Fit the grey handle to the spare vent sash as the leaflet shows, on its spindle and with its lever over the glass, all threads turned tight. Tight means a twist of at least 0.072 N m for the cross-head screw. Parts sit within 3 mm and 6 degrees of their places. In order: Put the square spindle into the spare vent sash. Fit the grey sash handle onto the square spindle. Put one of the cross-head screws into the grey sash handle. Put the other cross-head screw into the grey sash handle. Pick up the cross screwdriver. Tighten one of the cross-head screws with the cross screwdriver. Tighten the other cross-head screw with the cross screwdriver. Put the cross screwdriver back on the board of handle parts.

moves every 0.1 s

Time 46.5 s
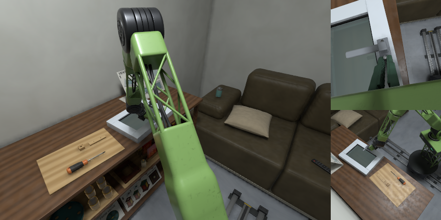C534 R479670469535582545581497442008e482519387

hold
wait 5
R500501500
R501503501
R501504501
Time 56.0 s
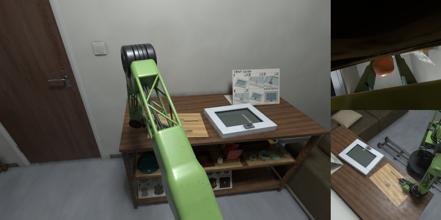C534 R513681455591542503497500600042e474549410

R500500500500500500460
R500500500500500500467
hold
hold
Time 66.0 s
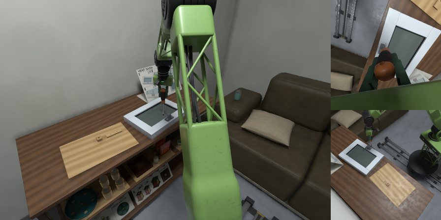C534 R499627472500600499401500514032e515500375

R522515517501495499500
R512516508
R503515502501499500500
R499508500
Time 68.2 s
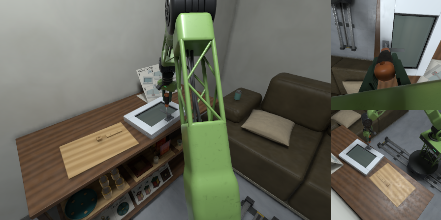C534 R504637475500600500413500549032e517505382

R500502500500540500500
R500502500500540500500
R500502500500540500500
R500502500500541500500
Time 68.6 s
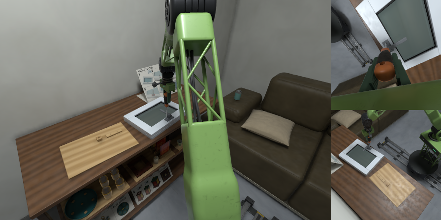C534 R504637475500600500457500590032e517505382

R501502500500541500500
R501502500500540500500
R500502500500540500500
R500502500500540500500
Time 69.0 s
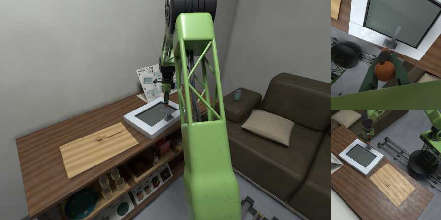C534 R504637475500600500518500598032e517505382

R500502500500540500500
R500502500500540500500
R500502500500540500500
R500502500500540500500
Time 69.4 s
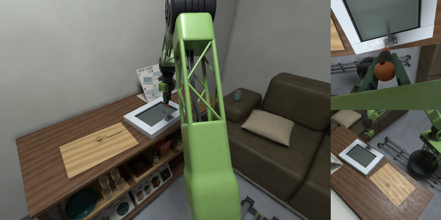C534 R504637474500600500571500570032e517505382

R500502500500540500500
R500502500500540500500
R500502500500541500500
R500502500500541500500
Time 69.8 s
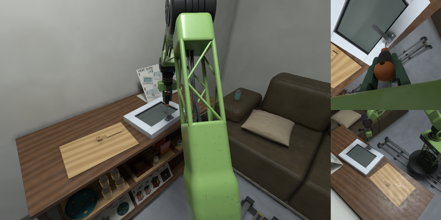C534 R504637474500600500599500515032e517505382

R500502500500540500500
R500502500500540500500
R500502500500540499500
R500501500500540499500
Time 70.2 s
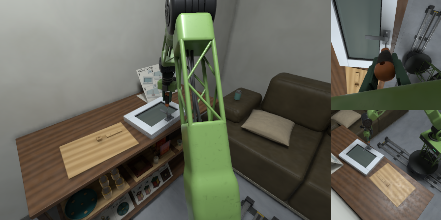C534 R504637474500600500590500455032e517505382

R501501500500540500500
R501502500500540500500
R500502500500540499500
R500502500500540499500
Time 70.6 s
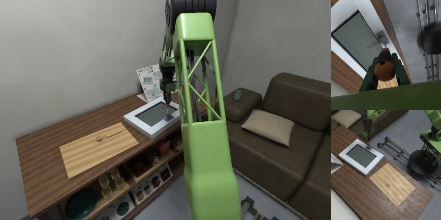C534 R504637474500600500547500412032e517505382

R500501500500540500500
R500501500500540500500
R500502500500540499500
R500502500500539499500
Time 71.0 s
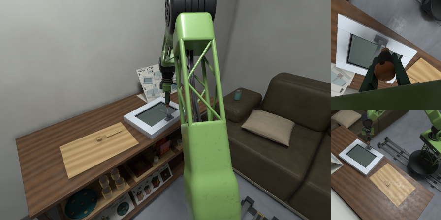C534 R504637474500600500487500401032e517505382

R500502500500539500500
R500501500500540500500
R500501500500540500500
R500501500500540500500
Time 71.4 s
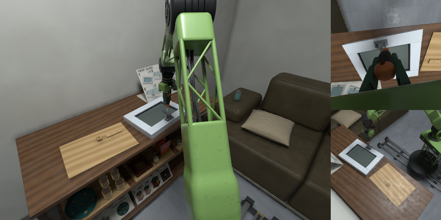C534 R504637474500600500432500427032e517505382

R500501500500540500500
R500501500500530500500
R500501500500514500500
hold
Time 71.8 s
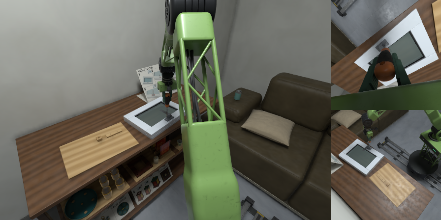C534 R504637474500600501407500462032e517505382

hold
R500498500499498500500
R500496500499493500500
R500496500500480500500
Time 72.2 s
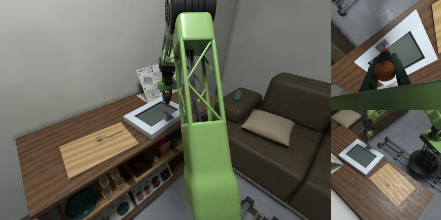C534 R504636474500600500409500458032e517505382

R500498500500467500500
R500499500500462500500
R500500500500461500500
R500499500500461500500
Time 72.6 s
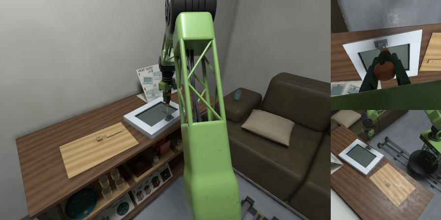C534 R504636474500600500444500417032e517505382

R500500500500461500500
R500500500500460500500
R500500500500460500500
R500500500500461500500
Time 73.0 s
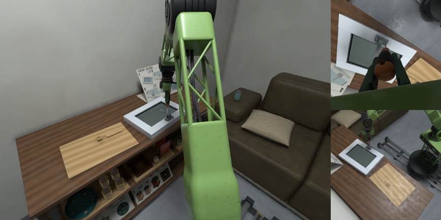C534 R504636474500600500503500400032e517505382

R501499499500461500500
R501499499500461500500
R500500500500461500500
R500500500500461500500
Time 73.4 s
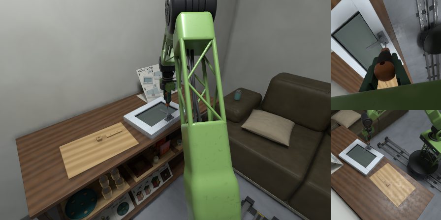C534 R504636474500600500559500419032e517505382

R500500500500461500500
R500500500500461500500
R500500500500460500500
R501499500500460500500
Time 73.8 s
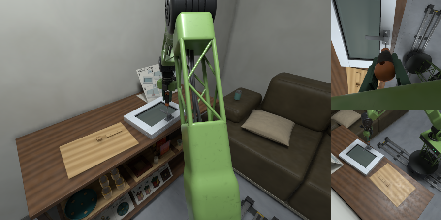C534 R504636474500600500595500468032e517505381

R501499500500461500500
R500500501500461500500
R500500500500461500500
R500500500500461500500
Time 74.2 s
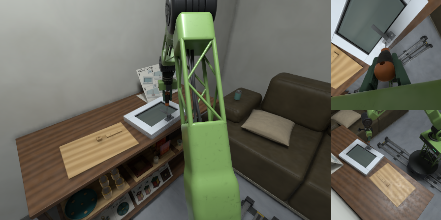C534 R504636474500600500596500528032e518505382

R500500500500461500500
R500500500500460500500
R500500500500460500500
R500500501500461500500
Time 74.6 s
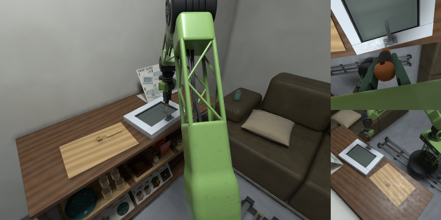C534 R504636474500600500562500578032e518505382

R500500501500461500500
R500499500500461500500
R500499500500461500500
R499500500501461500500
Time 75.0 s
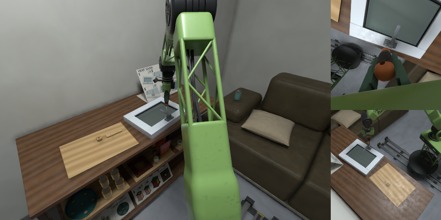C534 R504636475500600500507500600032e518505382

R499500500501461500500
R500500500500461500500
R500502500500474500500
R500505500
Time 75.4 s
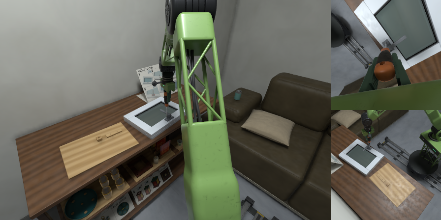C534 R504636475500600500456500590032e517505382

R500504500500512500500
R500502500500530500500
R500502500500538500500
R500502500500540500500
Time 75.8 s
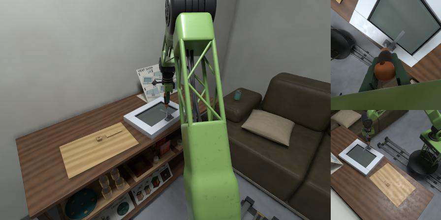C534 R504637475500600500490500600032e517505382

R500502500500540500500
R500502500500540500500
R501502500500540500500
R501502500500540500500
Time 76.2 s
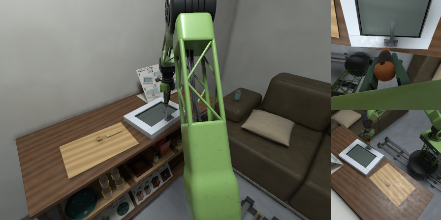C534 R504637474500600500550500587032e517505382

R500502500500540500500
R500502500500540500500
R500502500500540500500
R500502500500540500500
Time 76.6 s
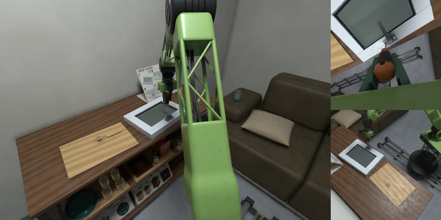C534 R504637474500600500591500542032e517505382

R500502500500540500500
R500502500500540500500
R500502500500540500500
R500502500500540500500
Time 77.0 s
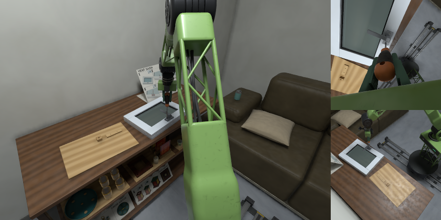C534 R504637474500600500598500482031e517505382

R500502500500540500500
R500502500500540500500
R500502500500540500500
R500502500500541500500
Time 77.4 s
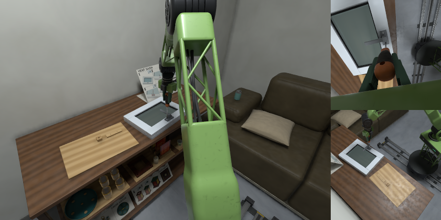C534 R504637474500600500570501429032e517505382

R500502500500541500500
R500502500500540499500
R500502500500540499500
R500502500500540500500
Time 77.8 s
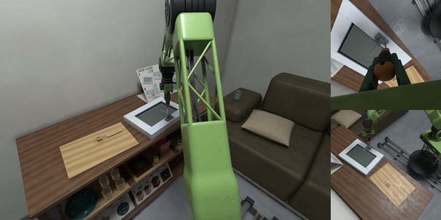C534 R504637474500600500515500401032e517505382

R501502500500540500500
R500502501500540500500
R500502501500540499500
R500502500500540500500
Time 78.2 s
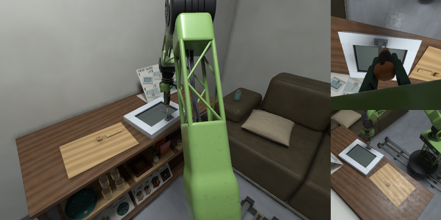C534 R504637474500600500456500410032e517505382

R500502500500540500500
R500502500500540500500
R500502500500540499500
R501501500500529500500
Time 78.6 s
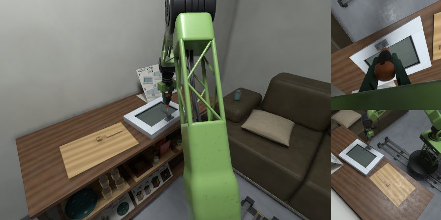C534 R503637474500600500412500452032e517505382

R501501500500513500500
hold
R500501500
hold
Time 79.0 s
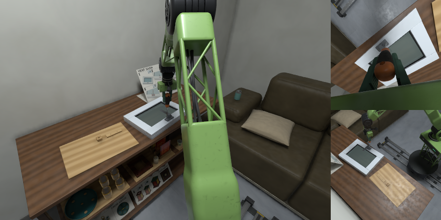C534 R504637474500600500407500463032e517505382

R500499500500498500500
R500496500500496500500
R500495500500487499500
R500498500500472499500
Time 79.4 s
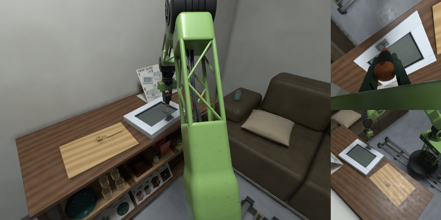C534 R504636474500600500411500454032e517505382

R500500500500463500500
R500500500500461500500
R500499500500461500500
R500499500499461500500
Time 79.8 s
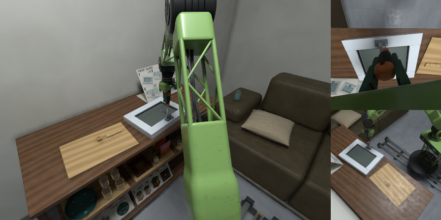C534 R504636474500600501452501412032e517505381

R500500500499461500500
R500500500500460500500
R500500499500460500500
R501499499500461500500
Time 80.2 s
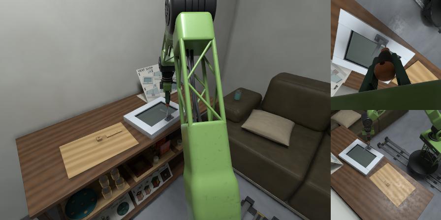C534 R504636474500600500512500401032e517505382

R500500500500461500500
R500500500500461500500
R500500500500461500500
R501500500500461500500
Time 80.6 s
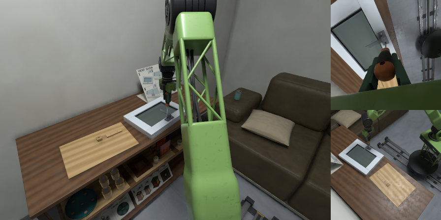C534 R504636474500600500566500425032e517505381

R500500500500461500500
R500500500500460500500
R500499500500460500500
R500499500500461500500
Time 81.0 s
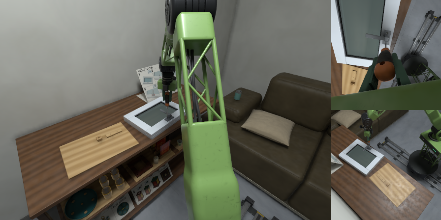C534 R504636474500600500597500477032e517505381

R500500500500461500500
R500500501500461500500
R501500501500461500500
R500500500500461500500
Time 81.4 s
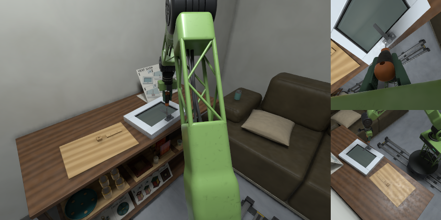C534 R504636474500600500593500537032e518505382

R500500500500461500500
R500499500500460499500
R500500500500460499500
R500500500500461500500
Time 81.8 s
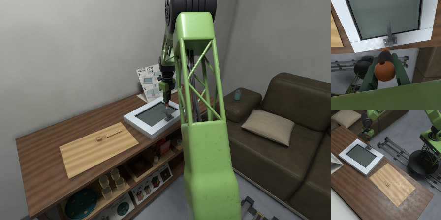C534 R504636474500600500555500584032e517505382

R500500500500461500500
R500499500500461500500
R499499500500461500500
R500500500500461500500
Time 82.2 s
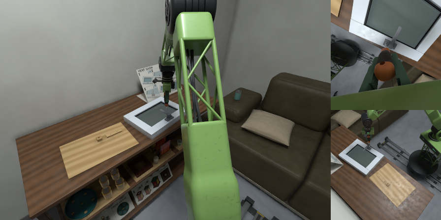C534 R504636474500600500498500600032e517505382

R500500500500460500500
R500501500500468500500
R500504500500485500500
R500505500500504500500
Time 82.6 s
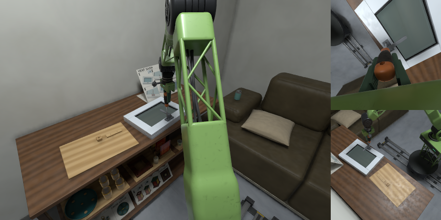C534 R504637475500600500455500589032e517505382

R500503500500523500500
R500502500500536500500
R500502500500540500500
R500502500500540500500
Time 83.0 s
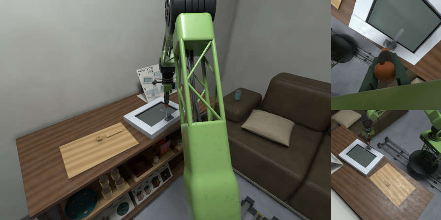C534 R504637475500600500500500600032e517505382

R500501500500540500500
R500502500500540500500
R500502500500540500500
R501502500500540500500
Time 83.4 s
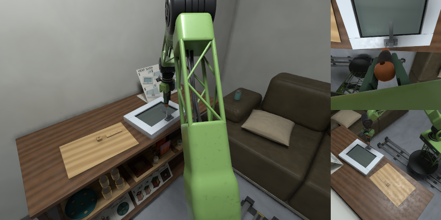C534 R504637474500600500558500582032e517505382

R501502500500540500500
R500501500500540500500
R500502500500540499500
R500502500500540499500
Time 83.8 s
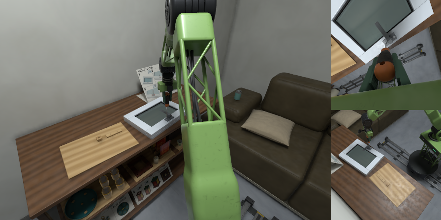C534 R504637474500600500594500533032e517505382

R500502500500540500500
R501502500500540500500
R501502500500540500500
R500502500500540499500
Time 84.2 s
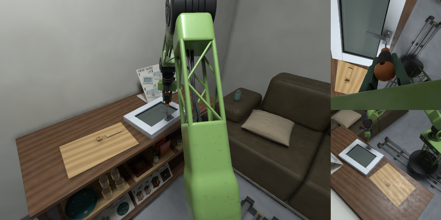C534 R504637474499600500596501473032e518505382

R500502500500540499500
R500502500500540499500
R501502500500540500500
R500502500500540500500
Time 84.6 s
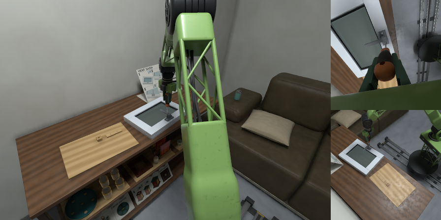C534 R504637474499600500563500422032e517505382

R500502500500540499500
R500502500500539499500
R501502500500539500500
R501502500500540500500
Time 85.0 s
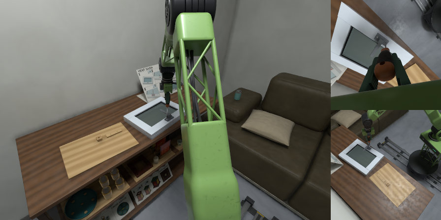C534 R504637474499600500507500400032e517505382

R500502500500540499500
R500502500500540499500
R500502500500540500500
R500502501500540500500
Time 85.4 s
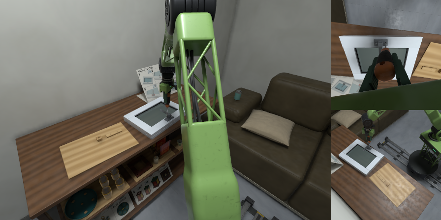C534 R504637474500600501448500415032e517505382

R500502501500540500500
R500501500500540500500
R500501500500535500500
R500501500500519500500
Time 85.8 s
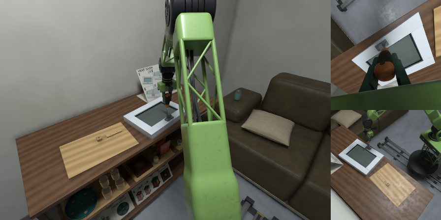C534 R504637474500600500409500458032e517505382

hold
hold
hold
R500498500500498500500
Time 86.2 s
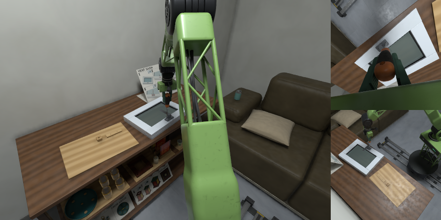C534 R504637474500600500407500462032e517505382

R500496500500494500500
R500496500500481500500
R500498500500467500500
R500499500500461499500
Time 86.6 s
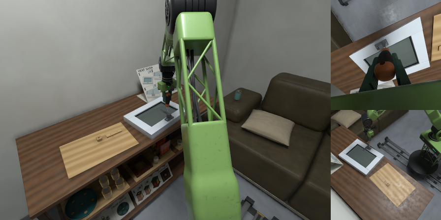C534 R504636474500600500422500437032e517505382

R500499500500461499500
R500500500500461500500
R501500500499461500500
R500500500499461500500
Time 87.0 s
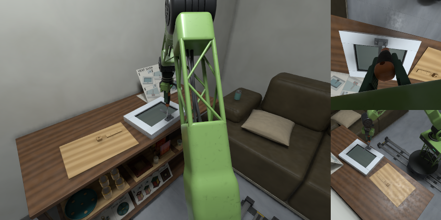C534 R504636474500600500472500404032e517505382

R500500500500460500500
R500500499500460500500
R500499499500461500500
R500500500500461500500
